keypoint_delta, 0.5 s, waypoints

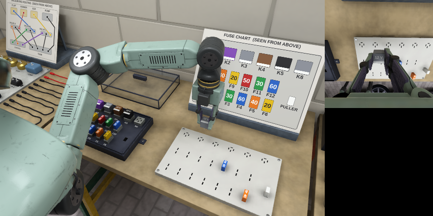R 115 565 584, 1 100 0, 89 -1 -45, 27. Base. Camera 675, -3 65 76, 100 5 0

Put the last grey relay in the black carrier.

R321501575521500486473501511
